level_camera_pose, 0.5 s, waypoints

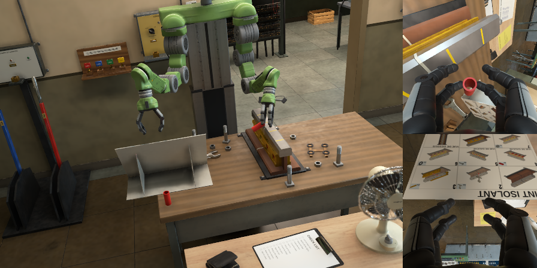R -315 775 1490, 5 95 -30, 99 0 16, 54, tips 18 -35 147, 18 35 147, -18 35 147, -18 -35 147. L 223 898 1665, -20 78 -59, -19 -63 -76, 43, tips 19 30 146, 18 -30 146, -18 -19 144, -18 19 144. Base. Camera 1099, -6 48 87, 99 12 0
R421694623505595470599500516054t500500500i500500500m500500500r500500500 L556724666480578441481437424043t500500500i500500500m500500500r500500500 B500500500

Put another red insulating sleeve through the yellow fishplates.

L585727681458588477486469406044m500517493r500482492
